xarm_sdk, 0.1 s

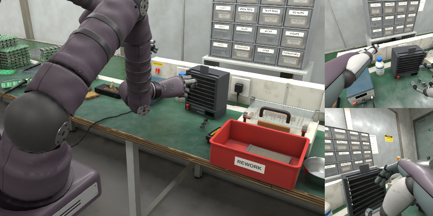R 748 -132 146, 87 4 -49, 31 -81 49, 63, tips 15 3 140, 24 81 141, 6 81 140, -9 32 70, -22 32 62. L 717 46 231, 2 -54 -84, -100 5 -5, 31, tips 61 -119 82, 27 -159 110, 4 -170 116, -18 -161 111, -41 -133 101. Camera -241 -662 577, 77 49 -42, 53 -85 0
right.set_servo_cartesian([747.8, -131.9, 146.4, 135.3, -46.0, 56.6])
right.set_gripper_position(468)
right.move_thumb(15.1, 3.0, 139.7)
right.move_index(23.9, 80.7, 140.8)
right.move_middle(6.5, 81.1, 140.3)
right.move_ring(-8.7, 31.8, 69.7)
right.move_little(-22.4, 31.5, 62.3)
left.set_servo_cartesian([717.1, 45.6, 231.0, -176.3, -32.6, -94.8])
left.set_gripper_position(231)
left.move_thumb(60.9, -118.6, 82.4)
left.move_index(27.2, -159.0, 110.5)
left.move_middle(3.8, -170.3, 116.1)
left.move_ring(-18.0, -160.9, 111.1)
left.move_little(-40.5, -132.7, 100.7)

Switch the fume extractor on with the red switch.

right.set_servo_cartesian([736.9, -116.9, 114.9, 138.8, -30.5, 62.4])
right.move_thumb(14.9, 3.4, 139.4)
right.move_middle(6.6, 81.6, 140.3)
right.move_ring(-8.7, 31.8, 69.8)
right.move_little(-22.4, 31.4, 62.3)
left.set_servo_cartesian([751.6, 7.0, 209.7, -167.1, -23.2, -112.7])
left.set_gripper_position(233)
left.move_thumb(60.9, -118.6, 82.3)
left.move_index(27.1, -159.2, 110.3)
left.move_ring(-17.9, -160.8, 111.2)
left.move_little(-41.4, -136.1, 96.2)
